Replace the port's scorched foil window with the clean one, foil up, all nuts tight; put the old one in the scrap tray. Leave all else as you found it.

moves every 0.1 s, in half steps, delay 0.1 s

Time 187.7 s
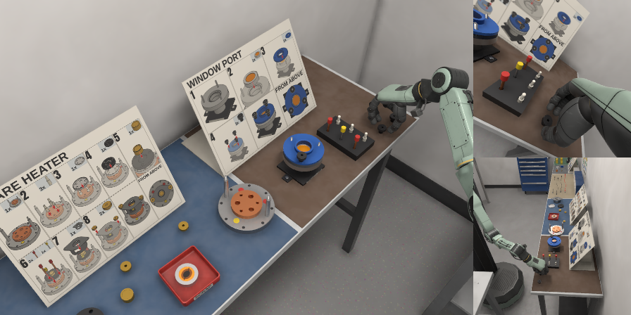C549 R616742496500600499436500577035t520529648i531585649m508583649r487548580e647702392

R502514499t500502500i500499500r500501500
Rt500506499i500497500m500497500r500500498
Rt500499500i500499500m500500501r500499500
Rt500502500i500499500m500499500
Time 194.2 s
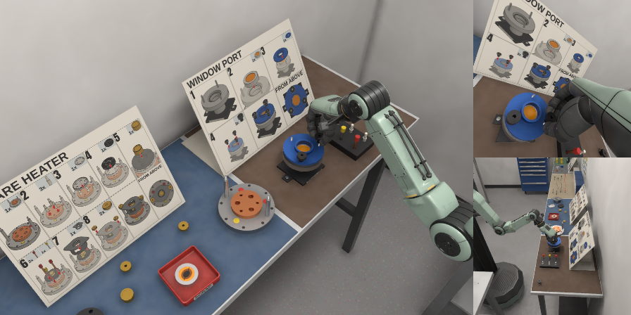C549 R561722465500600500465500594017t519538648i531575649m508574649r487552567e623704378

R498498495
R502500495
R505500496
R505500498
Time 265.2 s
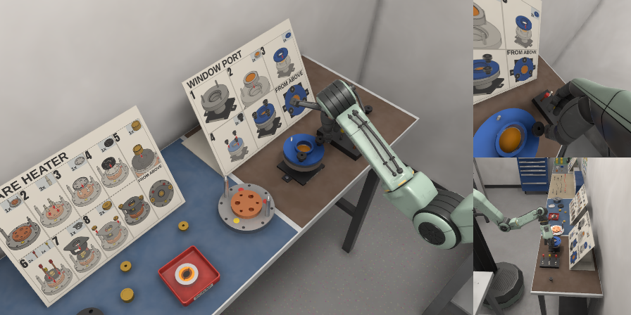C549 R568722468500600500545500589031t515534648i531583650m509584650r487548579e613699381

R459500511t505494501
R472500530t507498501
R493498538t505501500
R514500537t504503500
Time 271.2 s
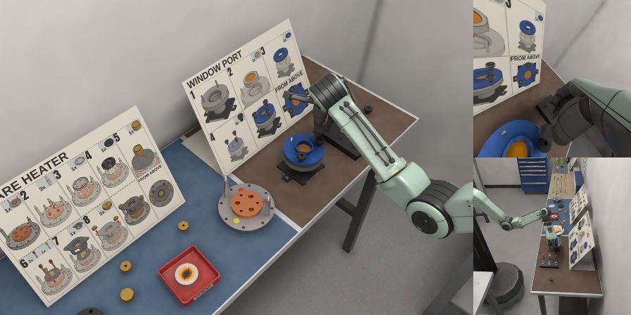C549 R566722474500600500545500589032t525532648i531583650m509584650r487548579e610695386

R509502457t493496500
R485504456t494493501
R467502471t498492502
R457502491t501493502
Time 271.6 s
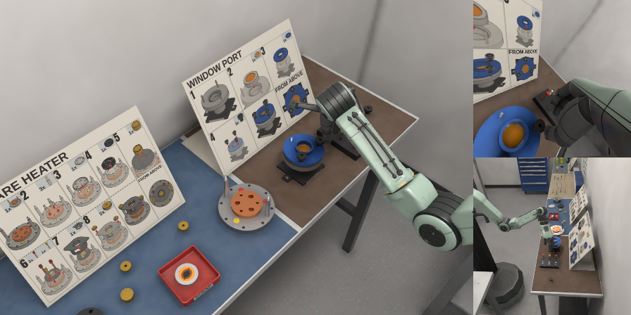C549 R568722467500600500545500589031t516533647i531583650m509584650r487548579e613699381

R460502513t504495502
R472500530t505499501
R495498537t504501500
R516500537t503503500
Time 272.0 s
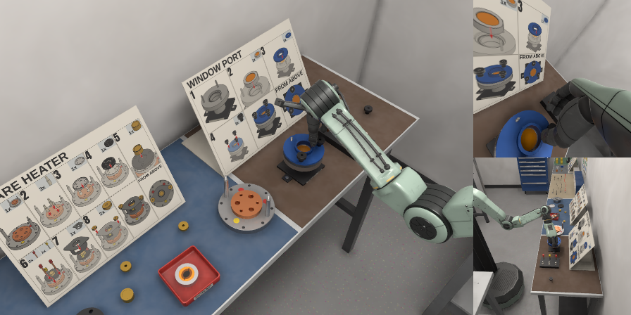C549 R560722470500600500545500590041t518524649i531583650m509584650r487548579e608695384

R533500525t501504499
R543500509t499507499
R542502486t495506499
R536502467t489505499
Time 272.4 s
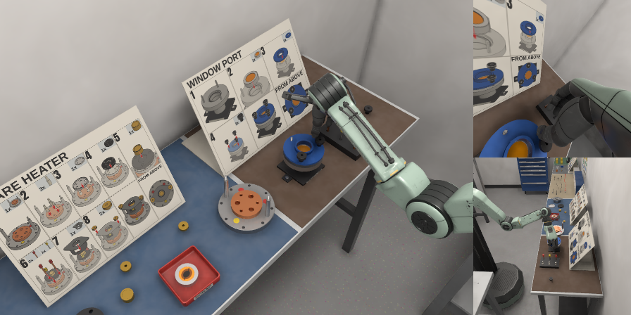C549 R565722474499600500545500589035t529529649i531583650m509584650r487548579e610695386

R515502454t488498500
R489502455t491493501
R467502469t495490502
R456502489t499491501
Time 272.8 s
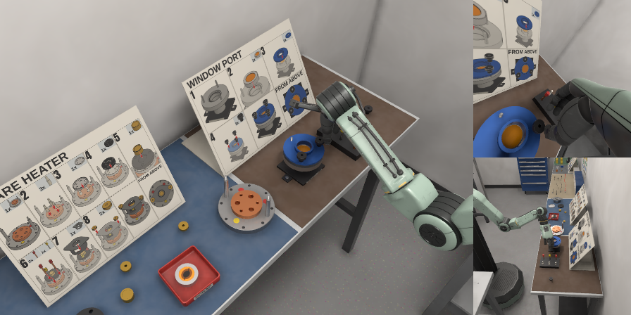C549 R567722466500600500545500589031t514533648i531583650m509584650r487548579e613699381

R460502513t503494501
R474500531t505498500
R496500537t505501500
R516500537t504504500
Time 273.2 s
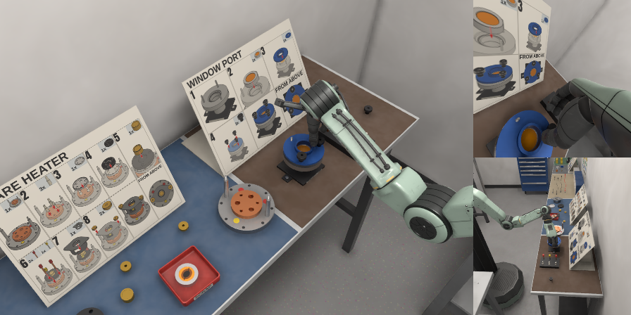C549 R560723470500600500545500590042t517522649i531583650m509584650r487548579e608695384

R533498525t502506500
R543500509t499508499
R543502488t495507499
R536502469t490506499
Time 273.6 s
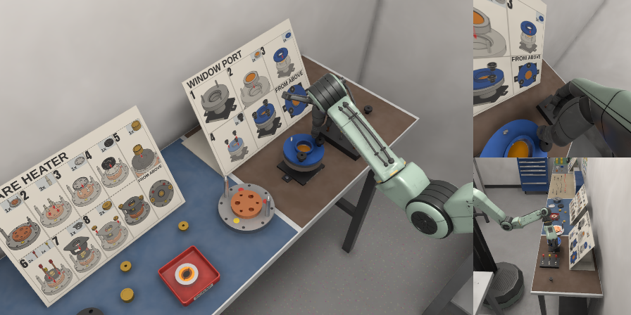C549 R565722474499600500545500589036t530529649i531583650m509584650r487548579e610695386

R516502456t488499500
R491502454t491494501
R468502466t495490501
R455504487t499490502
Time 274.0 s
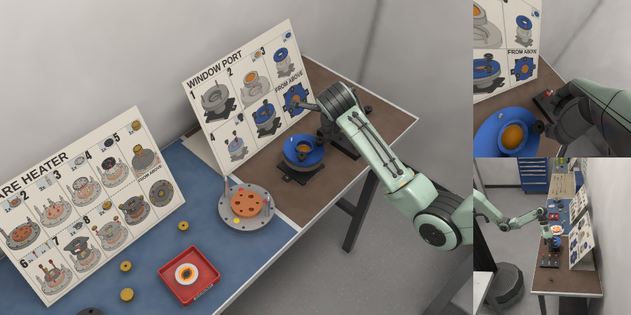C549 R567722467500600500545500589030t515534648i531583650m509584650r487548579e613699381

R459502511t503492501
R472502530t506496501
R494500540t506500500
R517500538t505503500
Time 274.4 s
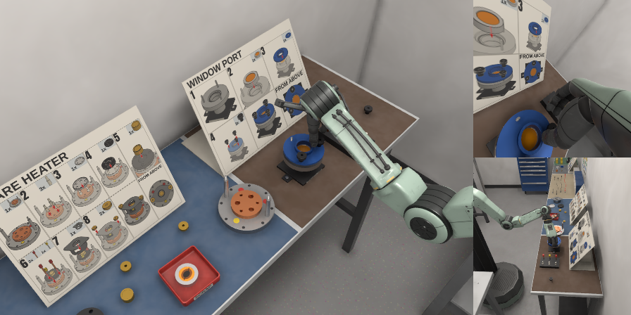C549 R560723470500600500545500590042t516523649i531583650m509584650r487548579e608695383

R533498525t503505500
R544500507t500507500
R544502485t496507499
R536502467t490506499
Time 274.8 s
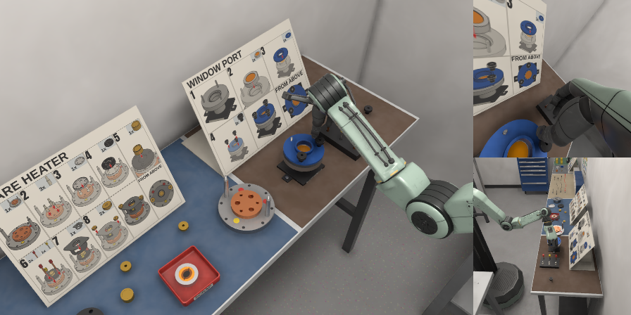C549 R565723474499600500545500589036t531528649i531583650m509584650r487548579e610695386

R516502456t487499500
R491502454t490493501
R463502460t493489501
R450502470t498489501
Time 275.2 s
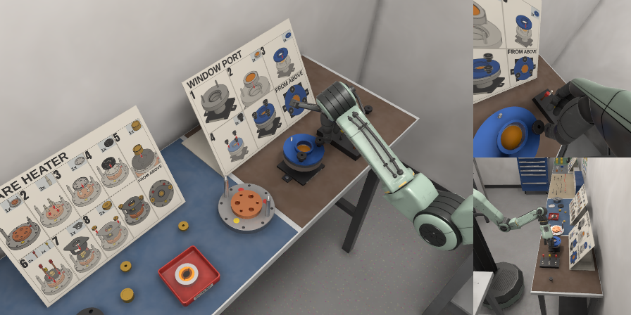C549 R567722467500600500545500589029t515535647i531583650m509584650r487548579e613699381

R465500485t502492501
R489500494t504498501
Rt505501501
R504500500t504503500
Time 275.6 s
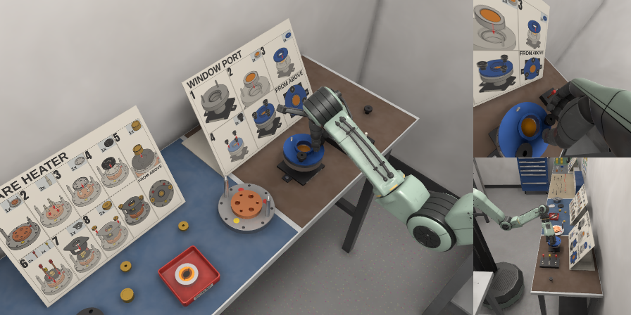C549 R561723464500600500545500590038t516526649i531583650m509584650r487548579e610698380

hold
hold
R500500500
hold
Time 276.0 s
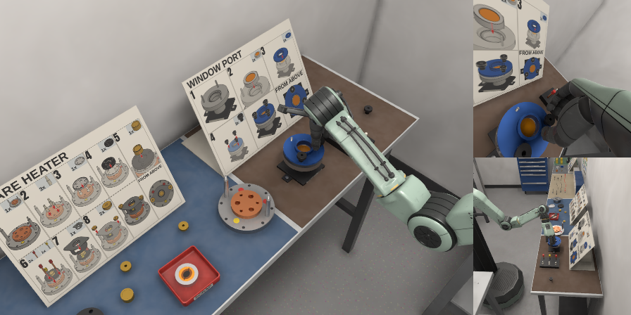C549 R561723464500600500545500590035t519529649i531583650m509584650r487548579e610698380

hold
R494500522
R490502546
R498502551
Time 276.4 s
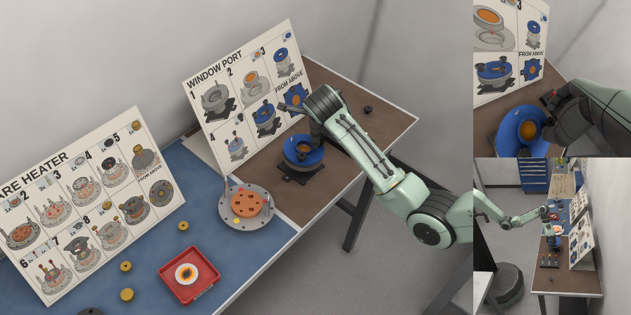C549 R561723467500600500545500590036t519528649i531583650m509584650r487548579e609697381

R514502542
R532498528
R544498507t498505499
R541500484t494503500
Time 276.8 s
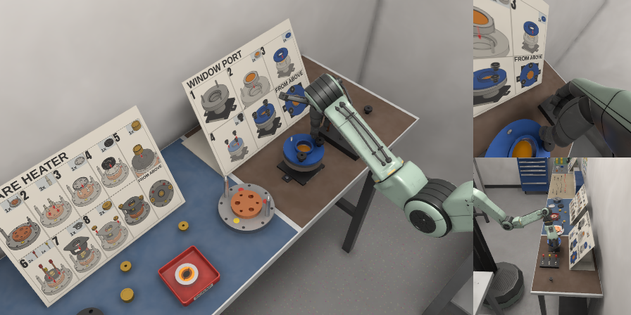C549 R564723475500600500545500589036t525528649i531583650m509584650r487548579e609694386

R531502467t491500500
R509504457t493496501
R485502456t495493501
R466500471t499493501
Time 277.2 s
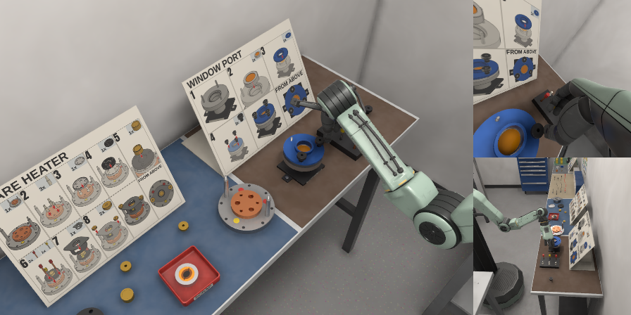C549 R569723468500600500545500589030t516534648i531583650m509584650r487548579e614699382

R457502491t502494501
R463502514t504496500
R474500531t505499500
R495498537t504502500
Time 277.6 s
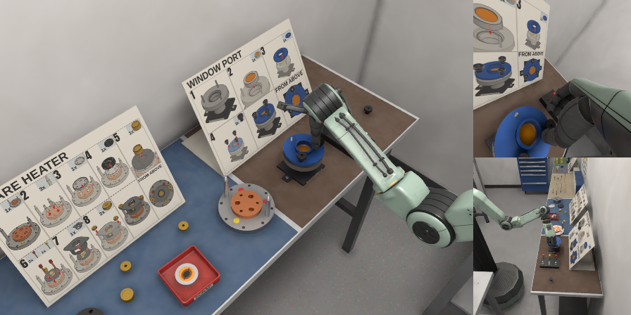C549 R561723468500600500545500590041t514523649i531583650m509584650r487548579e609697382

R513498540t509507500
R527498532t512514500
R542500516t507519499
R545502493t499520498
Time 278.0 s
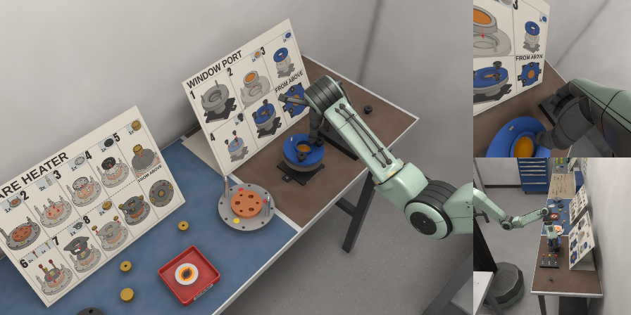C549 R563723474500600500544500590047t527517650i531583650m509584650r487548579e609694386

R540500471t494516497
R524500450t487510498
R510498443t484500500i500501500m500501500
R500486461t487490502
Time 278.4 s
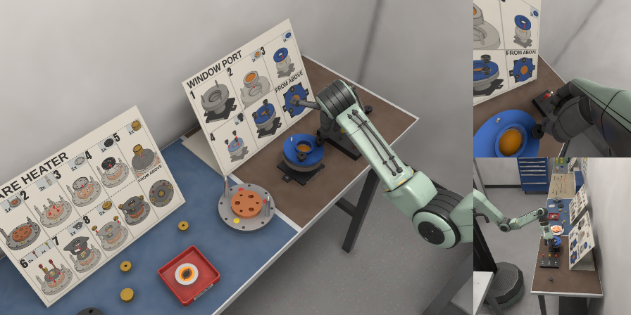C549 R569723468500600500545500589019t525545645i531583650m509584650r487548579e613699382

R498472490t494488502
R520472531499496498500t499491502
R549482561t502493502
R564490577498496501500t503496501
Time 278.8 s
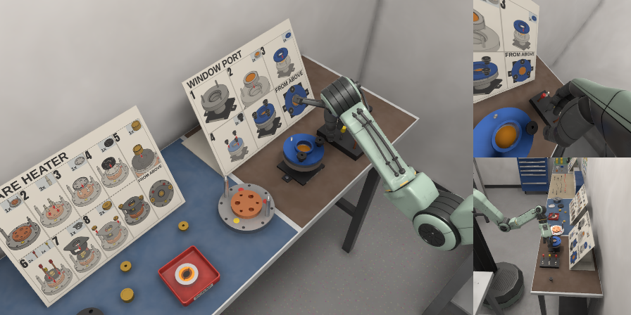C549 R570718467500600501544499590034t517531648i531584650m509585650r487548579e614699381

R566494580501496502500
R564498581500496500500
R564500581500496500500
R566500585503496501500
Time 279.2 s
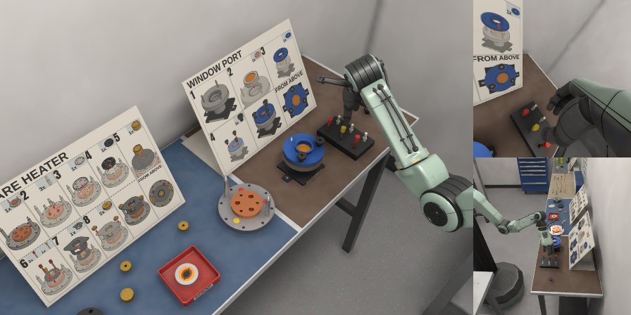C549 R584717484500600499541501591038t519527649i531584650m509585650r487548579e619696391

R569502583503496501500
R569500583502496499500
R564504581502496499500
R556526573503496501500
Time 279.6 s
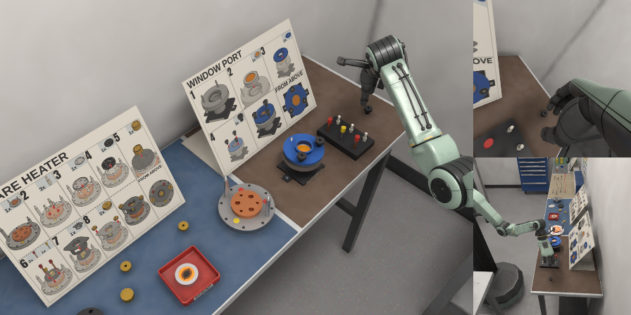C549 R601717505500600499538501593038t519527649i531584650m509585650r487548579e625692401

R546552560503496501500
R530574537502496499500
R514582516504496498500
R503568501
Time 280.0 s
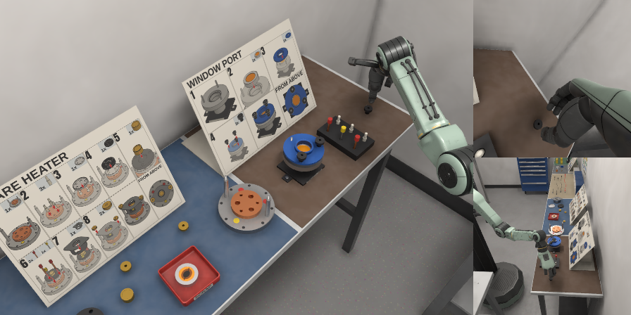C549 R610729516500600498535501594038t520527649i531584650m509585650r487548579e630688407

R498544496503498501500
R497522499
R499510498
R500502500
